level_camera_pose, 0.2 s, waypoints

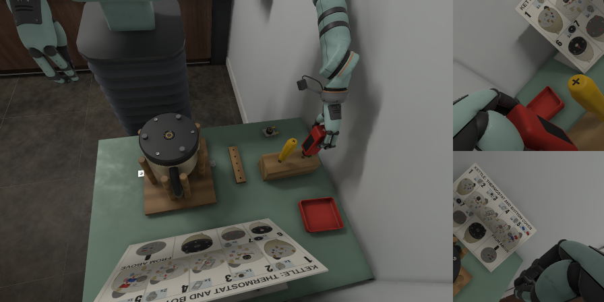R -247 279 297, 0 100 0, 19 0 -98, 0, tips 13 34 104, 18 42 105, 4 41 105. L 310 505 345, 0 100 -1, -22 1 98, 37, tips 13 -13 105, 18 -63 105, 4 -63 105. Base. Camera 693, 7 87 50, 100 -8 0
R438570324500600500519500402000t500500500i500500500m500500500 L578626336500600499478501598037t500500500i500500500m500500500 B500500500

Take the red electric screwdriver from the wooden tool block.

Rt501504499i499498499m500499500 L578626336500600499478501598021t503466488i499521494m500512497
